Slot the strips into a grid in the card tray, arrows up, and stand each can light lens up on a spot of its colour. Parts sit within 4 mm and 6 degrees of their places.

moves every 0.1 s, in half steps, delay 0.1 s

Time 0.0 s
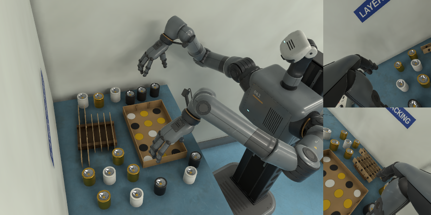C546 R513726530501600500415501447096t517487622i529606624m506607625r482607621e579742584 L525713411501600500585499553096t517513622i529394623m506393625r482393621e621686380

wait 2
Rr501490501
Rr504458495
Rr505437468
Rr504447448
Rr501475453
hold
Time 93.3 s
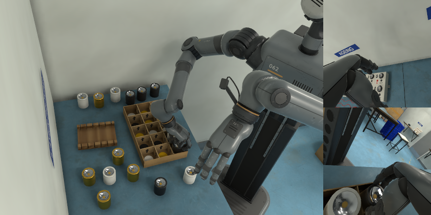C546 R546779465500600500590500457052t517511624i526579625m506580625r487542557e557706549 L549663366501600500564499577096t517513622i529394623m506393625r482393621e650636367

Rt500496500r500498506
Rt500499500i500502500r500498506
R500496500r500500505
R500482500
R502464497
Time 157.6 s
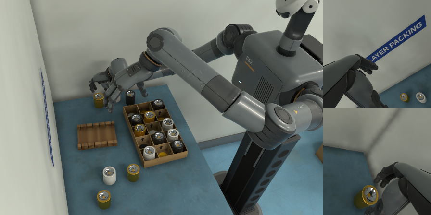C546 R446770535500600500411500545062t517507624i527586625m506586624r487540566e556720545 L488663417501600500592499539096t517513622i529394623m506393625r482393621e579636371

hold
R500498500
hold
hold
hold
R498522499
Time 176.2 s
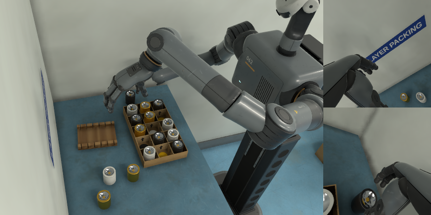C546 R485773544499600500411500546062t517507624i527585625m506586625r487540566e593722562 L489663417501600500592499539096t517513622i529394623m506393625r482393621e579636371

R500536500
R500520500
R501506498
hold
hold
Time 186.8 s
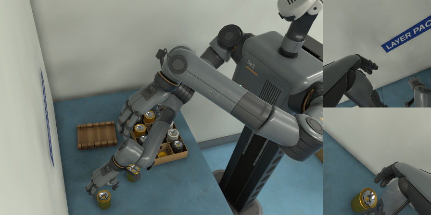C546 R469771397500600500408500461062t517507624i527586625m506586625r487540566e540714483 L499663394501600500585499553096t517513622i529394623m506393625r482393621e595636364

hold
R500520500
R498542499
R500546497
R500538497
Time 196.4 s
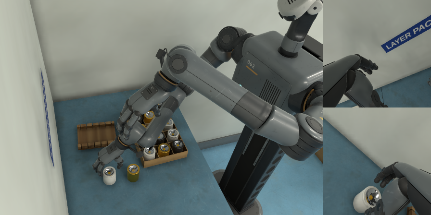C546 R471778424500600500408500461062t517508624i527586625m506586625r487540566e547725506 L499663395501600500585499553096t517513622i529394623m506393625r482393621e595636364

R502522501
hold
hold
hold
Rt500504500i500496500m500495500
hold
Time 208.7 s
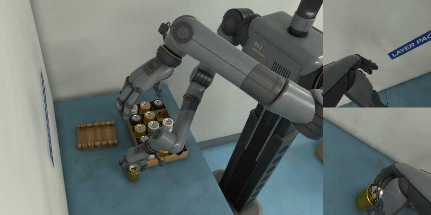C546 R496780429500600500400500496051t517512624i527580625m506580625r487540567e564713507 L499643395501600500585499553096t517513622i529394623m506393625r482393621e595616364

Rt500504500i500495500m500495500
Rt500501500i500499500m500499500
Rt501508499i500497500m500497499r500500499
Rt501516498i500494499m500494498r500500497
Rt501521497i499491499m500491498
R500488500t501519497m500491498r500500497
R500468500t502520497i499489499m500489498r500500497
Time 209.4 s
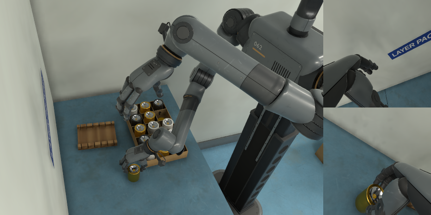C546 R496780429500600500400500496046t516515624i526577625m506578624r487540564e564713507 L499643395501600500585499553096t517513622i529394623m506393625r482393621e595616364

R500442500i499489498r500500497
R500418500r500500497
R504410514r500500497
R514416537501504498500e507502536
R525438563501508498500t502521496r500501498
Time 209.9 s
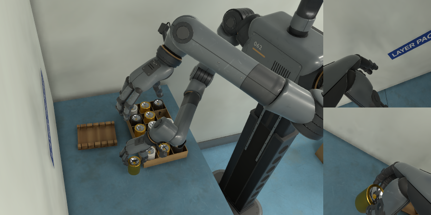C546 R497762431500600500400500497045t516515624i526576625m506577625r487540559e565714513 L499643394501600500585499553096t517513622i529394623m506393625r482393621e595616364

R530470585500514500500
R535492598502518501500
R536502600502518501500r500501499
R537506598500518500500
R539508599501518498500e556486572
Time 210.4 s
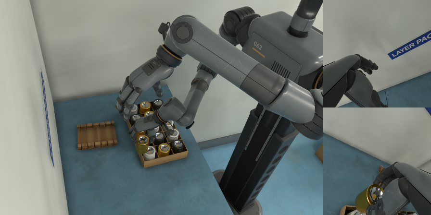C546 R506756454499600500401499510045t516515624i526577625m506577625r487542557e579714531 L499643395501600500585499553096t517513622i529394623m506393625r482393621e595616364

R536508600501518498500
R537508598500518500500
R538508601502518501500
R539506599502518501500
R537506598501518498500e560458557
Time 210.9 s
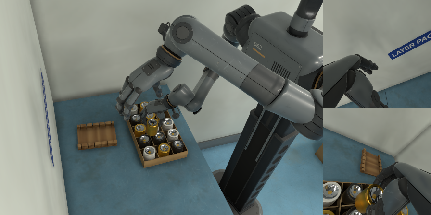C546 R516758481499600500404499527045t516515624i526577625m506577625r487542557e596706549 L499643395501600500585499553096t517513622i529394623m506393625r482393621e595616364

R537506598501518498500e556452554
R536508597500516500500e559450549
R534508593500514500500e558448543
R529506579502512501500e545452533
R522502556
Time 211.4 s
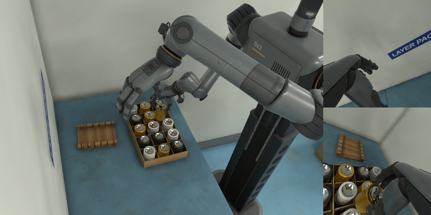C546 R525760507500600499409500541045t516515624i526577625m506577625r487542557e611693561 L499643395501600500585499553096t517513622i529394623m506393625r482393621e595616364

R512502533
R506500512501500498500
hold
hold
R500500500
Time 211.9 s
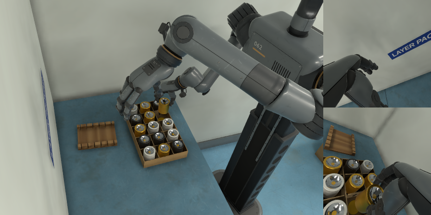C546 R528760513500600500409500543045t516515624i526577625m506577625r487542557e614690563 L499643395501600500585499553096t517513622i529394623m506393625r482393621e595616364

R500514500
R497538498
R494562498
R496576499
R498570499e488520486
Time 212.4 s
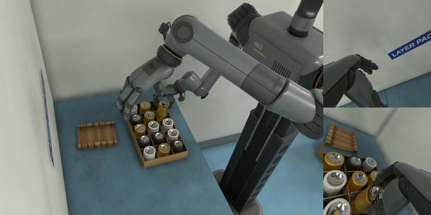C546 R527770513500600501410500543045t516515624i526577625m506577625r487542557e612694560 L499643395501600500585499553096t517513622i529394623m506393625r482393621e595616364

R501550498e489514491
R500528500
hold
hold
hold
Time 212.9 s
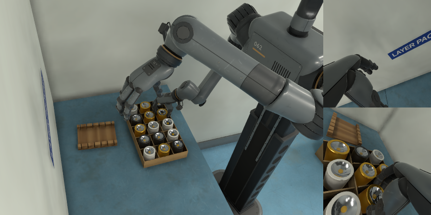C546 R527779513500600500410499543045t516515623i526576624m506577625r487542557e610696558 L500643395501600500585499553096t517513622i529394623m506393625r482393621e595616364

hold
R502504501t501511499i500495500m500495499
Rt500501500i500501500m500499500
Rt500499500m500501500
Rt500499500i500502500m500502500
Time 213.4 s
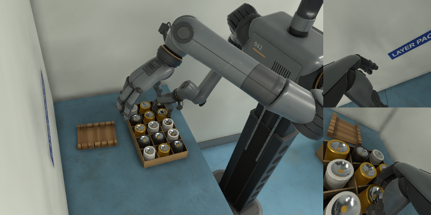C546 R527779513500600500410499543048t516513624i526578625m506578625r487542557e610696558 L500643395501600500585499553096t517513622i529394623m506393625r482393621e595616364

Rt500498500i500502500m500502500
Rt500498500i500502500m500503500
Rt500493500i501507500m500507500r500499503
Rt500495500r500499505
Rr500498506
Rr500499506
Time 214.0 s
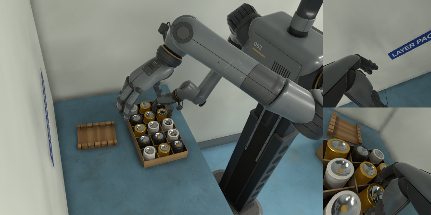C546 R527780513500600500410500543060t516508624i527584625m506585625r487541560e610696558 L499643395501600500585499553096t517513622i529394623m506393625r482393621e595616364

R500488500t501500500
R500470500r500500503
R505450494
R512432481e513484510
R523426464e513490503
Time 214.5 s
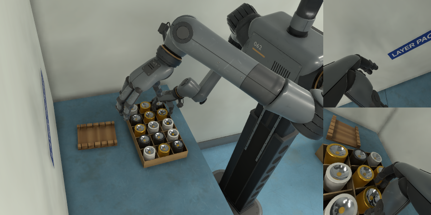C546 R528772512500600500410500543062t517507624i527586625m506586625r487540566e612694560 L499643395501600500585499553096t517513622i529394623m506393625r482393621e595616364

R536436444e516504490
R543448432e514514478
R543456429e512520471
R537466440e508518473
R526478457
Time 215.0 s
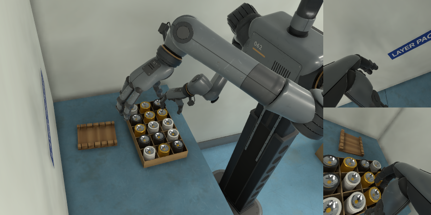C546 R538756496500600500410499543062t517507624i527586625m506586625r487540566e616697555 L499643395501600500585499553096t517513622i529394623m506393625r482393621e595616364

R514488476
R506496489
hold
hold
hold
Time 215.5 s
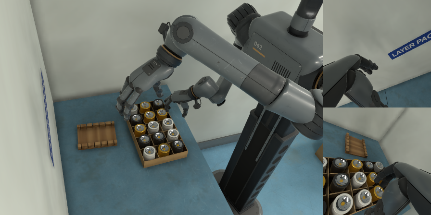C546 R540754492500600500410500543062t517507624i527586625m506586625r487540566e616698553 L499643395501600500585499553096t517513622i529394623m506393625r482393621e595616364

hold
hold
hold
hold
hold
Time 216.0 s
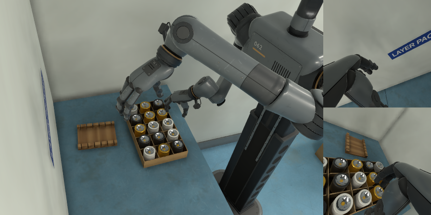C546 R540754492500600500410500543062t517507624i527586625m506586625r487540566e616698553 L499643395501600500585499553096t517513622i529394623m506393625r482393621e595616364

hold
hold
hold
hold
hold
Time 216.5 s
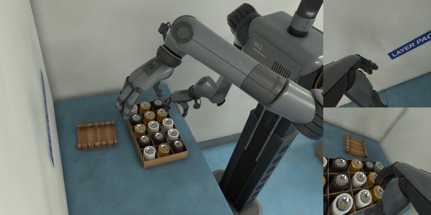C546 R540754492500600500410500543062t517507624i527586625m506586625r487540566e616698553 L499643395501600500585499553096t517513622i529394623m506393625r482393621e595616364

done
